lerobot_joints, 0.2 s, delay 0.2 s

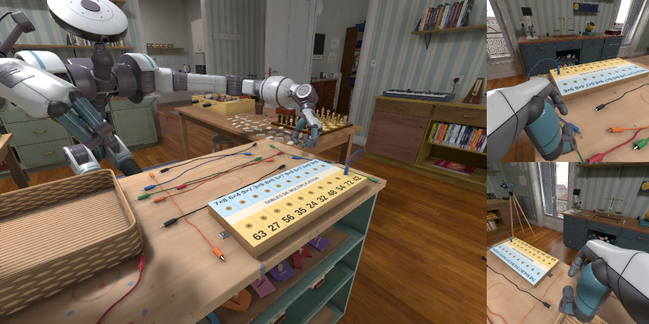R joints 119 71 -67 108 90 -61 47, 763 -307 243, 0 48 -88, 100 -1 0, 11, tips 24 36 133, 26 81 135, 8 54 93. L joints 116 55 -82 67 122 -59 -14, 884 364 50, -23 -46 -86, -91 41 2, 11, tips 24 -36 134, 26 -80 135, 9 -54 93. Torso joints 281. Camera 1193 -467 372, -53 74 -41, 82 58 -2
{"right_j1.pos": 119.3, "right_j2.pos": 71.2, "right_j3.pos": -66.9, "right_j4.pos": 107.7, "right_j5.pos": 89.6, "right_j6.pos": -61.0, "right_j7.pos": 47.0, "right_grip.pos": 9, "right_thumb_x.pos": 24.3, "right_thumb_y.pos": 36.1, "right_thumb_z.pos": 133.2, "right_index_x.pos": 26.2, "right_index_y.pos": 80.7, "right_index_z.pos": 134.9, "right_middle_x.pos": 8.4, "right_middle_y.pos": 54.4, "right_middle_z.pos": 93.1, "left_j1.pos": 115.5, "left_j2.pos": 55.1, "left_j3.pos": -81.6, "left_j4.pos": 67.1, "left_j5.pos": 122.3, "left_j6.pos": -59.0, "left_j7.pos": -13.6, "left_grip.pos": 9, "left_thumb_x.pos": 24.1, "left_thumb_y.pos": -35.9, "left_thumb_z.pos": 133.5, "left_index_x.pos": 26.0, "left_index_y.pos": -80.5, "left_index_z.pos": 135.2, "left_middle_x.pos": 8.5, "left_middle_y.pos": -54.4, "left_middle_z.pos": 93.0, "t1.pos": 280.7}

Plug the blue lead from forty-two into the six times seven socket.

{"right_j1.pos": 119.3, "right_j2.pos": 71.3, "right_j3.pos": -66.9, "right_j4.pos": 107.8, "right_j5.pos": 89.6, "right_j6.pos": -61.0, "right_j7.pos": 47.1, "right_grip.pos": 9, "right_thumb_x.pos": 23.8, "right_thumb_y.pos": 36.4, "right_thumb_z.pos": 132.9, "right_index_x.pos": 26.4, "right_index_y.pos": 80.3, "right_index_z.pos": 134.6, "right_middle_x.pos": 8.4, "right_middle_y.pos": 54.4, "right_middle_z.pos": 93.2, "left_j1.pos": 113.8, "left_j2.pos": 42.7, "left_j3.pos": -76.7, "left_j4.pos": 41.2, "left_j5.pos": 132.0, "left_j6.pos": -82.5, "left_j7.pos": -33.4, "left_grip.pos": 10, "left_thumb_x.pos": 24.6, "left_thumb_y.pos": -36.1, "left_thumb_z.pos": 133.5, "left_index_x.pos": 25.9, "left_index_y.pos": -80.6, "left_index_z.pos": 135.2, "left_middle_x.pos": 7.7, "left_middle_y.pos": -54.3, "left_middle_z.pos": 93.0, "t1.pos": 280.9}
